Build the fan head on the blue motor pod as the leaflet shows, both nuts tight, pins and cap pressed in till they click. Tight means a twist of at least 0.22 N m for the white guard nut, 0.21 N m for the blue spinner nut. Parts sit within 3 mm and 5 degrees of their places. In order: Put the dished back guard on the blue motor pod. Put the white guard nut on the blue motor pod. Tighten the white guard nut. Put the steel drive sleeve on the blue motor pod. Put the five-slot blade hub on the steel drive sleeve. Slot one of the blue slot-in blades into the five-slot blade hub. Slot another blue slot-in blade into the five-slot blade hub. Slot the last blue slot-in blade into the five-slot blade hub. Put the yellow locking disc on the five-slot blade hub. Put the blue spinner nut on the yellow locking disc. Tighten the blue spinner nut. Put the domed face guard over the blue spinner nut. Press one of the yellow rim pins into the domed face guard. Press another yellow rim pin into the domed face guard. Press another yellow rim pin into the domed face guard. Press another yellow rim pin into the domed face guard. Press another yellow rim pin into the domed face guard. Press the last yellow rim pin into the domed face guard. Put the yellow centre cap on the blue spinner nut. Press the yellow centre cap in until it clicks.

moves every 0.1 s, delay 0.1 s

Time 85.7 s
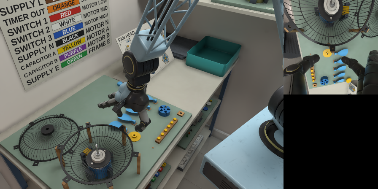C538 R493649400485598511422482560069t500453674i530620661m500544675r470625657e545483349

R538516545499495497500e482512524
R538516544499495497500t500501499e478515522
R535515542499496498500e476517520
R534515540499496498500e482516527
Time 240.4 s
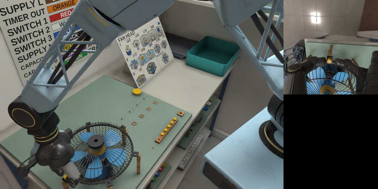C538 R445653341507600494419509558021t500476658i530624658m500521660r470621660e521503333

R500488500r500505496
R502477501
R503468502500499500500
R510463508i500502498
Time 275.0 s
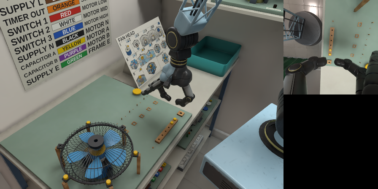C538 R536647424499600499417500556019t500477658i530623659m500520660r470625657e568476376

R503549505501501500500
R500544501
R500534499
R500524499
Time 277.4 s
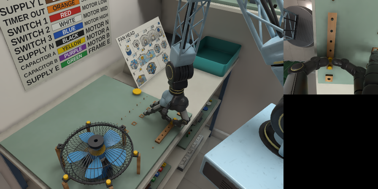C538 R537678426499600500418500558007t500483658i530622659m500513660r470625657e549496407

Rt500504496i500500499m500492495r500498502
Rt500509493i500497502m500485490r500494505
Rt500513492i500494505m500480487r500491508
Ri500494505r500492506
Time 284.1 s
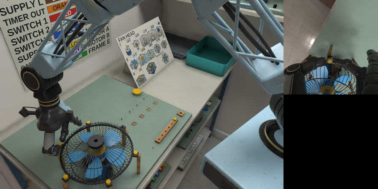C538 R432653372499600491509509599023t500475658i530615665m500521660r470613666e515507353

Ri500507494r500507495
Ri500504496r500505496
R501495499i500504496r500505496
R501488499r500506495
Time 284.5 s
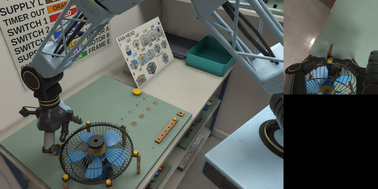C538 R433652372499599490509510599021t500477658i530621660m500521660r470620661e515506353

R501477501
R503468502500499500500
R511464506501496500500
R524467513501492500500
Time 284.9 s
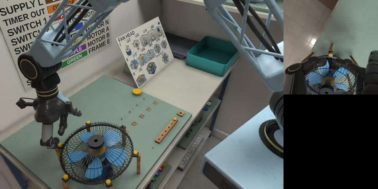C538 R433642372499600490508510599021t500477658i530621660m500521660r470623658e519502353

R538477521501487500500
R550490527501483499500e529478512
R556501530501481499500i500505496e527481514
R557509530501480499500
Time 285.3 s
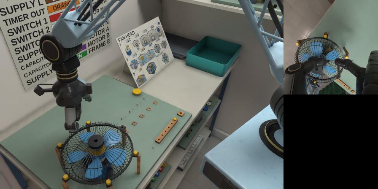C538 R451634382500600492487508599021t500477658i530622660m500521660r470623658e532492356

R557513530501481500500i500503497
R556515530502481500500
R556514530502481500500
R557514530501481499500
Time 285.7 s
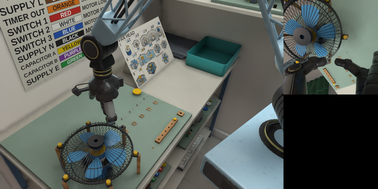C538 R475640395501600495459505591021t500477658i530625656m500521660r470623658e542486364

R557515530501481499500
R556515530501481500500
R556514529501481501500
R557514530502481500500
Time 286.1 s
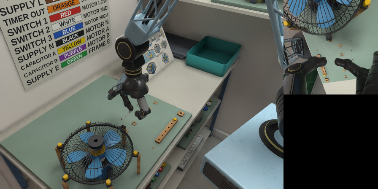C538 R502647410501600497432503573021t500477658i530625656m500521660r470623658e553482377

R555514529502482500500
R550514527501484500500
R547515525501484501500
R546518525501485501500e508505523
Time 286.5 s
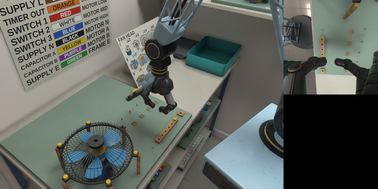C538 R521653420501600499417501556021t500477658i530625656m500521660r470623658e559481384

R544522523501486500500e500509523
R536527519501488500500e496513529
R528532515501490500500e495518536
R518530510500494500500e493519532
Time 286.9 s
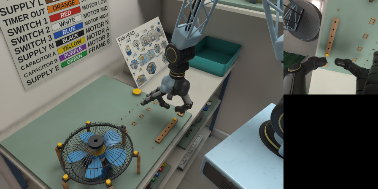C538 R538663430499600500408500539021t500477658i530625656m500521660r470623658e561484396

R509524504500497500500e492516523
R503513501e494509512
R501505500e497503504
Re499500500
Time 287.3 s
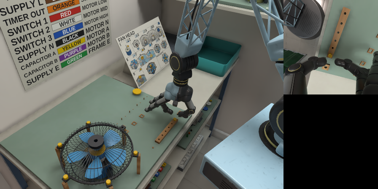C538 R541672432499600499406500534021t500477658i530625656m500521660r470623658e558491407

hold
hold
R500505500
R499512499
R499516500
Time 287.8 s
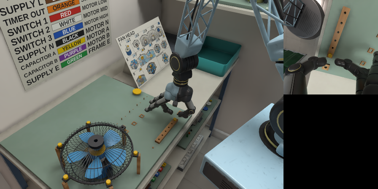C538 R541672432499600500406500535021t500477658i530625656m500521660r470623658e558492408

R500514500
R501509500
hold
hold
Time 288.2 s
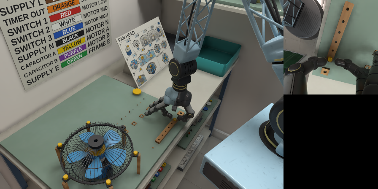C538 R541678432500600500406500535021t500477658i530625656m500521660r470623658e554496413

hold
R500501500t500503500m500497500
Rt500505500m500495500
Rm500495500
Rt500504500m500495500
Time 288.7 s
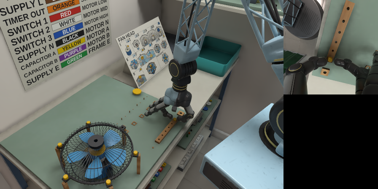C538 R541679432500600500406500535017t500479658i530625656m500519660r470623658e554496413

Rt500504500m500495500
Rm500495500
Rt500504499m500495500
Rt500500499m500499500
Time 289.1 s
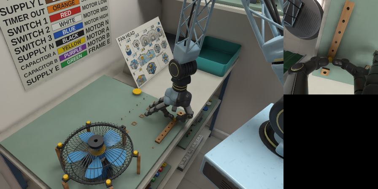C538 R541678432500600500406500535007t500483659i530625656m500513660r470623658e554496413

Rt500503498i500497503m500495497r500500499
Ri500494505r500499501
Rt500504498i500494505m500494497r500498502
Rt500505497i500496504m500493496r500499501
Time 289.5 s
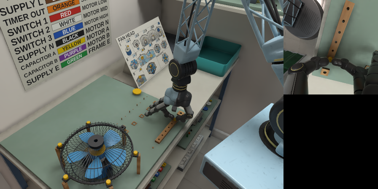C538 R541678432500600500406500535006t500483658i530623659m500512660r470621661e554496413

R500499500i500494504m500492496r500498501
R500494500r500497502
R500487499t500506497i500495503m500491495r500498502
R499478499500498500500i500496503m500490494r500494504
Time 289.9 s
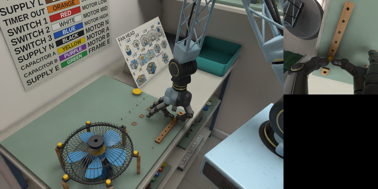C538 R541678432500600500406500535006t500483658i530615665m500512660r470618663e555496412

R496472498500495500500t500507496i500496503m500489494
R489467493500484499500
R481464488500473499500t500508495i500497502m500488493r500495503
R475468483500464499500t500509495i500497502m500487493r500495503
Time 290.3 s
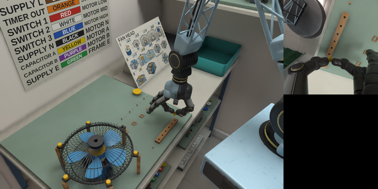C538 R539666430500600500403500524006t500483659i530610668m500512660r470612667e560487402

R472475481500459498500i500496502m500486492r500495503
R470481481500457498500
R469483481500457498500t500510494i500497502m500485491r500497502
R471484481500457499500i500497502m500484491r500497502
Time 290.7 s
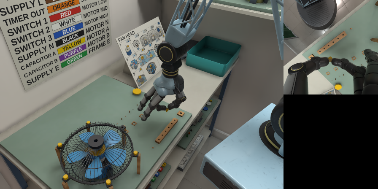C538 R528655422502600501406502467006t500483659i530606670m500512660r470607670e564481391

R471485480500457499500t500511493i500497502m500483490r500496502
R470485480501457499500i500497502r500496502
R470484480501457500500t500512493i500497502m500482489
R471484480501458500500i500497502r500497502
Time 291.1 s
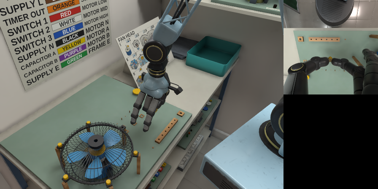C538 R515648414503600504445505416006t500483659i530603672m500512660r470603672e566479387

R471484481501458500500t500513492i500496502m500481488r500497502
R470485481501457500500
R471485481501457500500t500514491i500497501m500480487r500497502
R471486481500458501500i500497501m500479487r500496502
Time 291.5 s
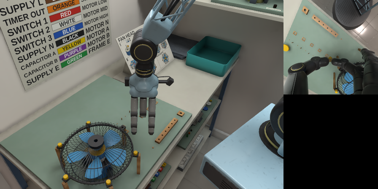C538 R503641405500600507506507400005t500483659i530599674m500512660r470600674e568478386

R472489481500459501500e499501503
R474496483501462501500i500498501r500497501e495504506
R478504485501467501500e491507511
R484515489500475501500e485511515
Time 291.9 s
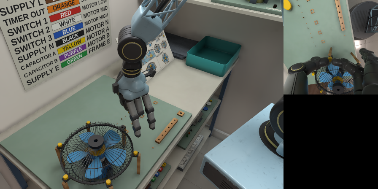C538 R491637397496600507562508422005t500483659i530596675m500512660r470596676e567479387

R489523493500483501500
R494524496500491501500
R498519498
R500510500
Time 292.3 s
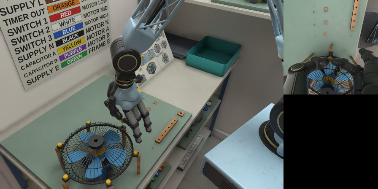C538 R485646394493600505582509443005t500483659i530595676m500512660r470595676e558485393

hold
hold
hold
hold
